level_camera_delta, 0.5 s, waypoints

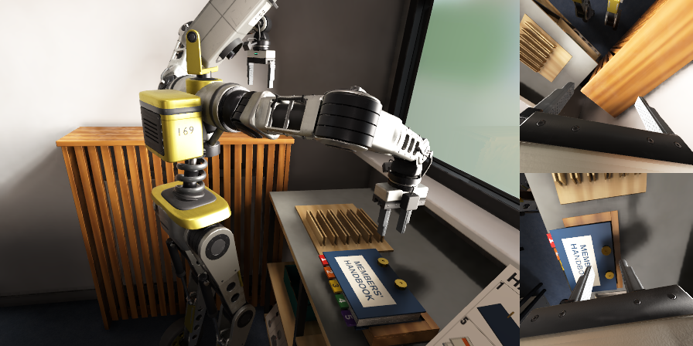R 344 403 620, 0 100 0, 97 0 25, 45. L 5 123 1194, 0 100 0, -64 0 76, 110. Base. Camera 590, 1 39 92, 100 -4 0

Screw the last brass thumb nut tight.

R501494500500499500500 L500500500
